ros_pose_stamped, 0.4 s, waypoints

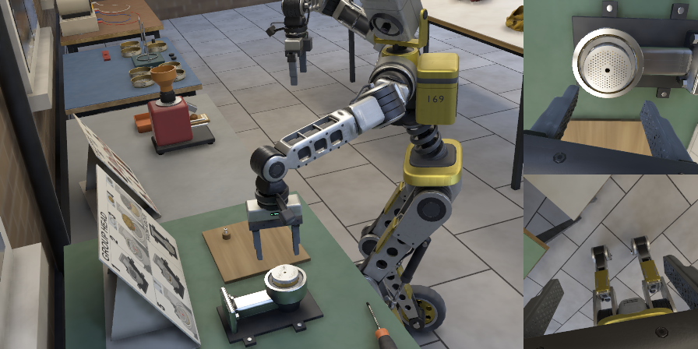R 341 9 1131, 0 0 -100, 0 -100 0, 110. L 231 715 978, 0 0 -100, 92 38 0, 68. Base. Camera -104 1718 1709, 29 -84 -46, -95 -28 -10
right_pose: {position: {x: 0.3414, y: 0.0091, z: 1.1309}, orientation: {x: 1.000, y: 0.000, z: 0.000, w: 0.000}}
right_gripper: {position: 0.1100}
left_pose: {position: {x: 0.2307, y: 0.7153, z: 0.9780}, orientation: {x: 0.556, y: 0.831, z: 0.001, w: 0.001}}
left_gripper: {position: 0.0680}
base: {forward: 0.0000, left: 0.0000, turn_left: 0.000}

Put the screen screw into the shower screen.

right_pose: {position: {x: 0.3415, y: 0.0090, z: 1.1309}, orientation: {x: 1.000, y: 0.000, z: 0.000, w: 0.000}}
left_pose: {position: {x: 0.3454, y: 0.6008, z: 0.9640}, orientation: {x: 0.357, y: 0.934, z: 0.001, w: 0.002}}
base: {forward: 0.0001, left: 0.0001, turn_left: 0.000}
